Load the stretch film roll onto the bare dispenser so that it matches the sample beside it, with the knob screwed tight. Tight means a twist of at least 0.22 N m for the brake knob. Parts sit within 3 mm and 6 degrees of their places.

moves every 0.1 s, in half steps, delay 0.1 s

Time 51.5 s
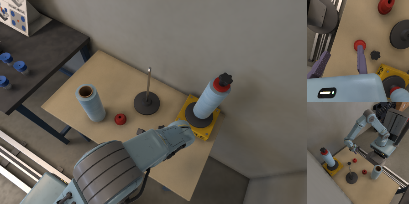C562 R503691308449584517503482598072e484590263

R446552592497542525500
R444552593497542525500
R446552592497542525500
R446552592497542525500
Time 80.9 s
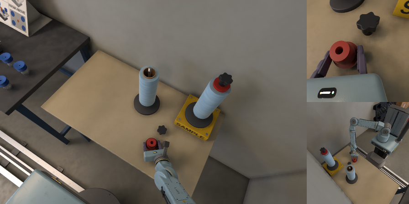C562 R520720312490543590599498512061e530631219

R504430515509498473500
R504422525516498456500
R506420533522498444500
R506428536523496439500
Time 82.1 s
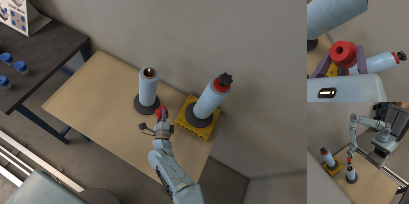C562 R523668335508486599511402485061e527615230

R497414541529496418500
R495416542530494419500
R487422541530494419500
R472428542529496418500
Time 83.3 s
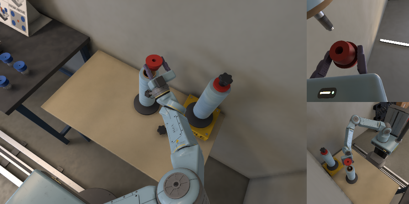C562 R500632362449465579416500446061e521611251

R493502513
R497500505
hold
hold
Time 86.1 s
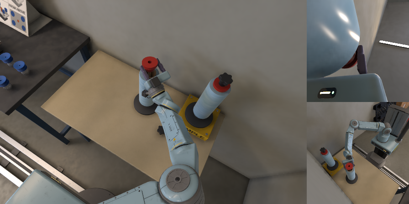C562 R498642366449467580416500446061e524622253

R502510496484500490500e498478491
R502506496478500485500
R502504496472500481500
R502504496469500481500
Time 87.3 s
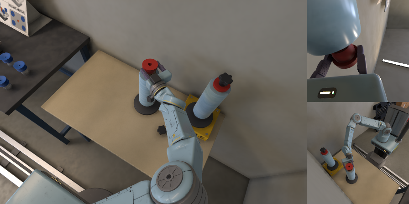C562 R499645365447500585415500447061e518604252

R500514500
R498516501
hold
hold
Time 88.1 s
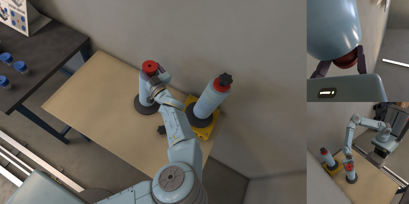C562 R499647365446499584416500446061e519606252

R500518500501500502511
R500516500
R500510500
R500504500
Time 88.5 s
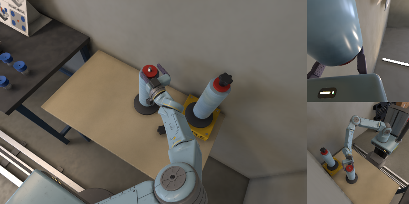C562 R499651365447498585415500447072e520610253

hold
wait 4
R500498497
R503496490
R510492477
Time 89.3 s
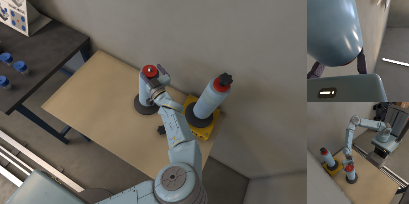C562 R499651365447498585415500447072e520610252

R518490462
R529492446499498498500
R537500437493498495490
R535524439479498486500
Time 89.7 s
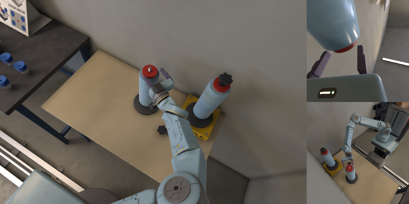C562 R504649355446500584416500446072e521605243

R531556442464498475500
R525592444447496463500
R522616447433496454500
R520622448429496449500e432436585
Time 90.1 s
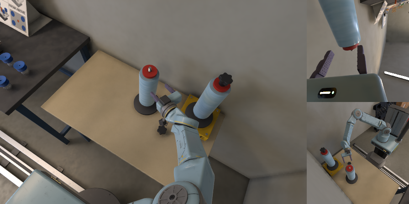C562 R510664343449537577417501445062e513591247

R522622447429496449500e427452601
R523620446429496449500e434478604
R525618444428494448500e436500610
R524606450433494451500e436516612
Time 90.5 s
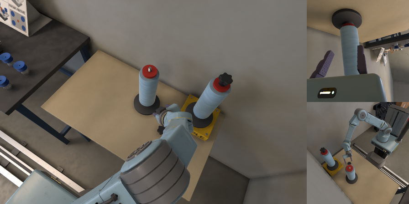C562 R515692331471586542419501442062e500586268

R522592457439496456500e432530613
R515568468455496467500e438534595
R509546480470498475500e449528571
R504522489484498487500e471516541
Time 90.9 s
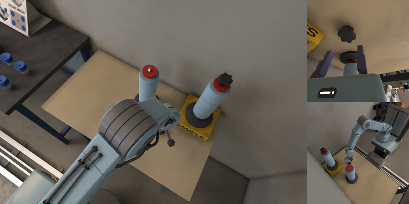C562 R519709322496600505420500439062e488592287

hold
hold
R498502501
hold
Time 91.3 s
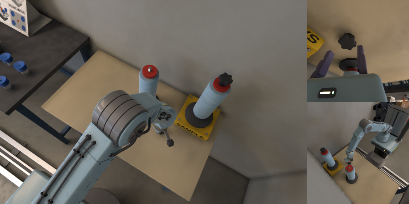C562 R519711321500600501421500439062e487593289

hold
R500508500
R498516501500502500500
R498528504
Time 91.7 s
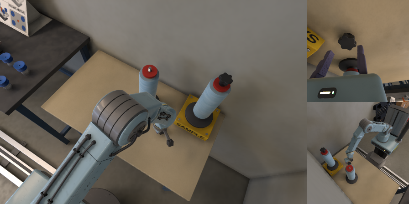C562 R519712321500600500421500439062e487593289

R499538506
R502542506
R504536505
R505526503
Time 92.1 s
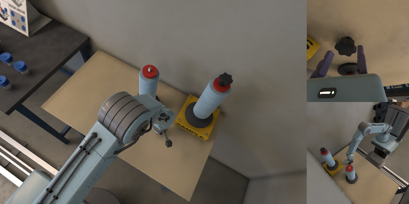C562 R519720322500600500420500440062e489601292

R505518503
hold
hold
R500500500500502500460
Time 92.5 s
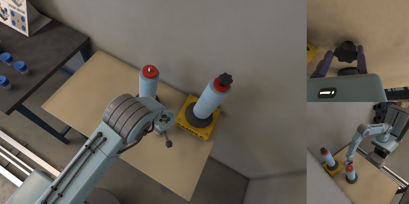C562 R520724323500600500420500440062e490603293

R501500502500502500460
R501502502500500500460
R500502500499498498460
R500502500500500500490
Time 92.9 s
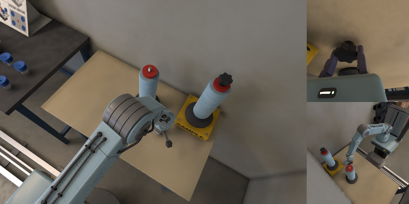C562 R520724323500600500420500440046e490603293

R500502500500500500490
R500502500498500501490
hold
R499502498500500500500
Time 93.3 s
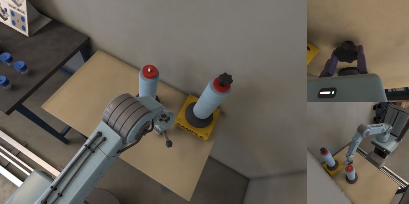C562 R520724323500600500420500440045e490603293

hold
hold
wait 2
R500492500
R500480500
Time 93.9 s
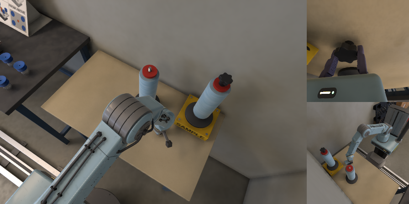C562 R520724323500600500420500440045e490603293

R498458501500498500500
R497440502500494500500
R493418508500484500500
R487402513500474500500
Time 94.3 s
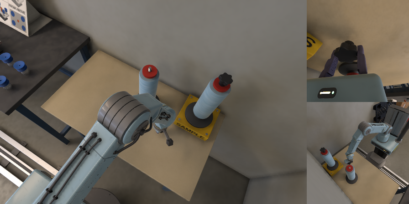C562 R520715323500600500421500439045e488597291

R481390518500462500500
R476384522498452501500
R473378524498448501500e460432463
R473380524501448502500e462438462
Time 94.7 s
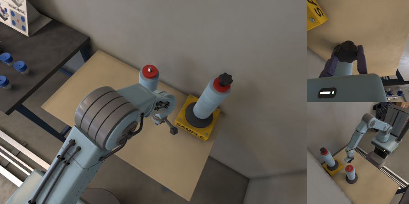C562 R515688327500600500445500416045e478577282

R473378524501446502500
R476378524498446501500
R477384529498448501500
R480388536498448501500
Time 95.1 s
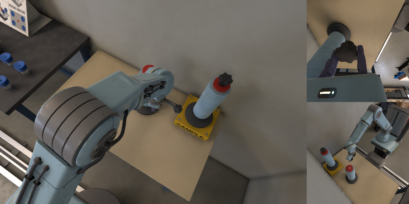C562 R510665332500600500478501402045e473568275

R489402550498448501500
R498414568500448500500
R505436583500454500500
R508450591500460500500
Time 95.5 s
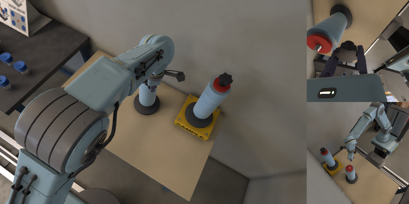C562 R507640345500600500523500403045e471568277

R505472580498472501500
R498488565500482500500
R495498545
R494502525500498500500
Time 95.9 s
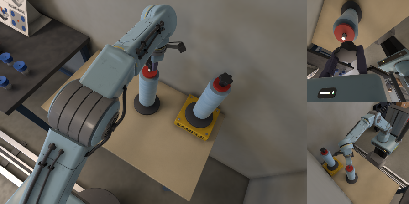C562 R508634361500600500541500409045e473579288

R497502510
hold
hold
hold
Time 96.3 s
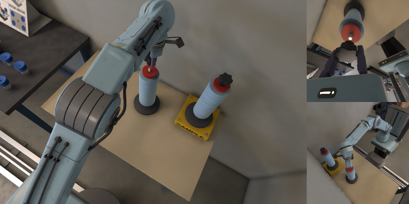C562 R507635363500600500541500409045e473580289

R500508500
R502516499
R502524499
R502530499503500500500
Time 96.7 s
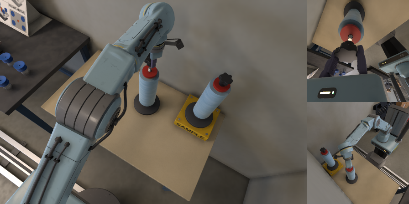C562 R507637363500600500541500409045e473580289

R500530500
R500524500
R501520502
R502520499
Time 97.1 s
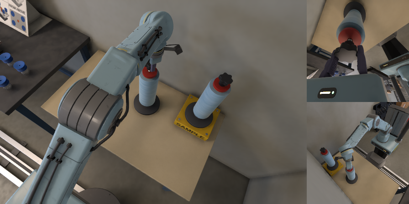C562 R507643363500600501541501409045e474581288

R502514499
R500508500
hold
hold
R493502498500540500500
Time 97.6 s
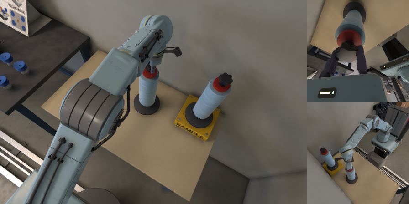C562 R507646363500600501541501409045e475581289

R485502497500582500500
R482502499500598500500
R483502504502600499500
R482502507502602499500
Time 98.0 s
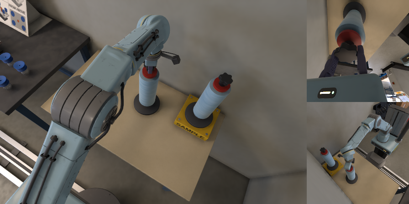C562 R504646362500600501484501401045e469579290

R483502511502606499500
R486502514502608499500
R490500516502606499500e467508523
R494500518502606499500
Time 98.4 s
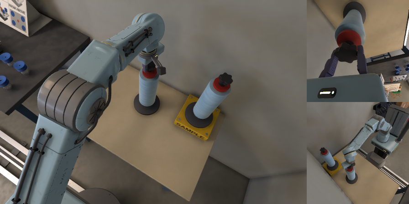C562 R501646365500600501423500436045e465580293

R498500520502610499500
R501500520502612499500
R505500519502612499500
R509500518502612499500
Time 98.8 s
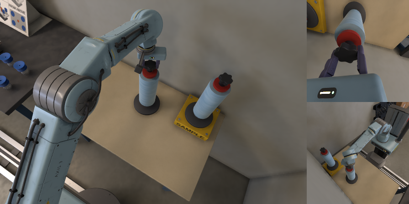C562 R500646369499600501401499513045e460584299

R514500517500612497500
R517500515500614497500
R519498508500612497500
R519498505500612497500
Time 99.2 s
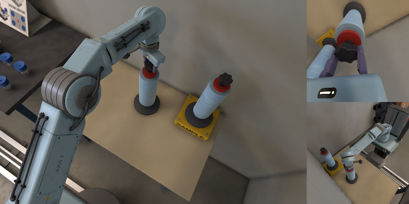C562 R502646373499600501445499583045e459591304

R521498501500614497500
R520498497500612497500
R519498492500612497500
R517498489500610497500
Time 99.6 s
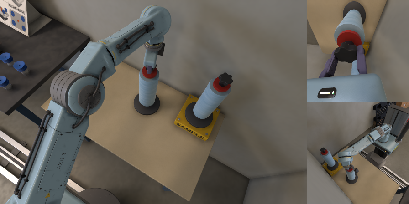C562 R507646373499600501527499596045e460596306

R513498484500612497500
R511498481500614497500e475500510
R507498479499614498500
R501498479499610498500
